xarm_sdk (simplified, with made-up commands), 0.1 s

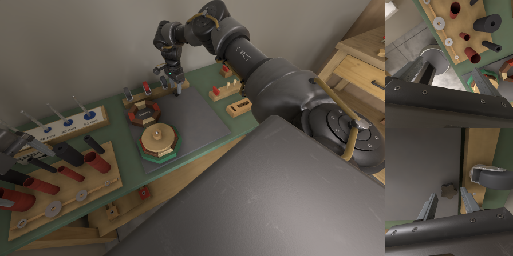R 662 -389 921, 0 0 -100, 100 0 0, 52. L 440 180 1110, 0 0 -100, 61 -80 0, 110. Camera 106 -46 1465, 45 -37 -82, -64 -77 0
right.set_servo_cartesian([662.4, -388.7, 920.6, 179.8, 0.2, 90.2])
right.set_gripper_position(403)
left.set_servo_cartesian([439.9, 179.8, 1109.9, 180.0, -0.2, 37.3])
left.set_gripper_position(850)

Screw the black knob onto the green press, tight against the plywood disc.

right.set_servo_cartesian([662.6, -388.8, 902.4, 179.8, 0.2, 90.9])
left.set_servo_cartesian([440.1, 179.4, 1109.9, 180.0, -0.2, 37.3])
